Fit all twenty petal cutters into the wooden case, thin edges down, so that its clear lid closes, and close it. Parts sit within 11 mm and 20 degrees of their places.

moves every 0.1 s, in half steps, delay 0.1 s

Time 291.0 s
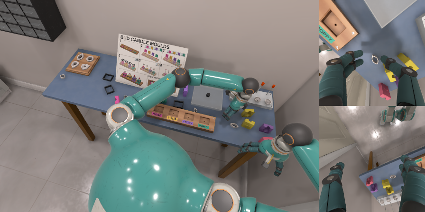C557 R603681305500600500424500565126t500425646i512574647m488574647e625640236 L604714376500600500578500563040t500529645i512472646m488472647e531661392

L535526474500448498500
L532526479502464498500
L521524486502480500500
L509520493500492500500
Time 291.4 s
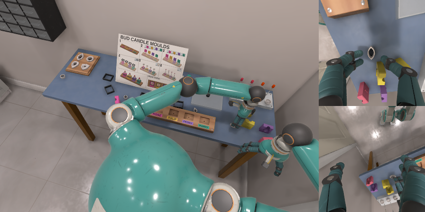C557 R603681305500600500424500565126t500425646i512574647m488574647e625640236 L612720371500600500547499588040t500529645i512472646m488472647e538663382

L504514498
L502508500
hold
hold
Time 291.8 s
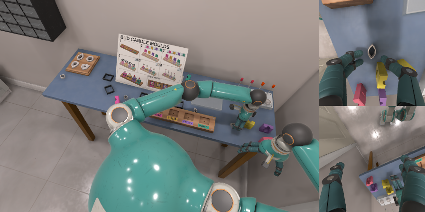C557 R603681305500600500424500565126t500425646i512574647m488574647e625640236 L614724370500600501544499590040t500529645i512472646m488472647e540665379

hold
L496512502500502500500t500495500i500504500m500505500
L494524505
L494528505500502500500t500495500i500504500m500505500
L496522502500502500500t500495500i500504500m500505500
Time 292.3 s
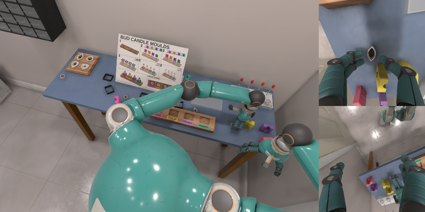C557 R603681305500600500424500565126t500425646i512574647m488574647e625640236 L613726370500600501544499590034t500526645i512474646m488476647e539667380

L498518500t500495500i500504500m500505500
L500512500t500495500i500504500m500505500
Lt500495500i500504500m500505500
Lt500495500i500504500m500505500
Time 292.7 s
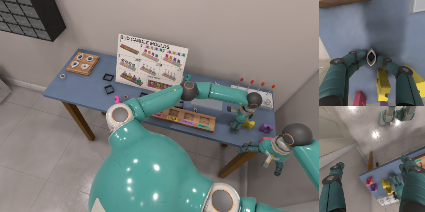C557 R603681305500600500424500565126t500425646i512574647m488574647e625640236 L613730371500600500545500589023t500520645i512479646m488481647e539669381

L500500500t500495500i500504500m500505500
Lt500501500i500504501m500500499
Li500501500m500500499
Lt500495498i500501499m500504498
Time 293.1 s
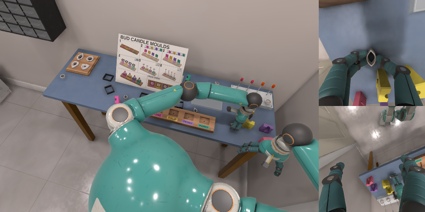C557 R603681305500600500424500565126t500425646i512574647m488574647e625640236 L613730371500600500545499589017t500518646i512482647m488483647e539669381

Lt500490497i500503498m500507498
Lt500491498m500506499
L500496500t500493498
L500478500i500504499m500507498
